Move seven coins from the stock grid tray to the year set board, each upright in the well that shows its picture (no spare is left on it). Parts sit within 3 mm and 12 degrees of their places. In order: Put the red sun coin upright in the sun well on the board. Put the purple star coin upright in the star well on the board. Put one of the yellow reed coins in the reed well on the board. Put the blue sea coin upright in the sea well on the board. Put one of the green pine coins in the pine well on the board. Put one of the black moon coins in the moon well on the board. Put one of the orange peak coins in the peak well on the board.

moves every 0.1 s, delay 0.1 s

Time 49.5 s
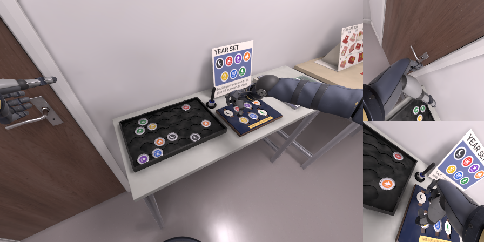C547 R556620380500600500466500594030t516516607i516578608m507544574r490541565l478540558e617554299 L410556327516537592591460501096t515512623i521394624m504394625r487393622l472396602e365557244

R445497491500501500500
R445497491r500500501
R446499491l500500501e470498522
R446499491e466498522
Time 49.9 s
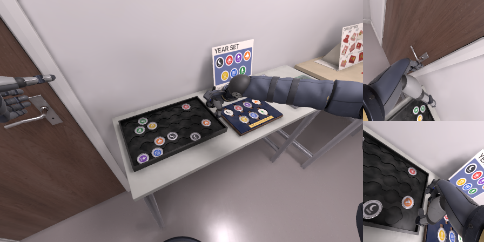C547 R532617376500600500467500594030t516516607i516578608m507544574r490540566l479539559e606551308 L410554327516537592591460501096t515512623i521394624m504394625r487393622l472396602e365557245

R446499491e463499521
R446502491e462503519
R446501492e458503518
R446503491e455504516
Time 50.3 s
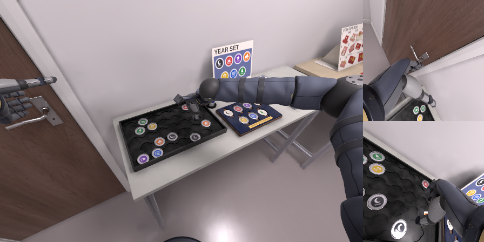C547 R509619372500600500467500594030t516516607i516578608m507544574r490540566l478539560e590552317 L410555327516537592591460501096t515512623i521394624m504394625r487393622l472396602e365557244

R446503491500501500500e454504513
R446503491e453504510
R446503491e452504507
R446503491e451505504
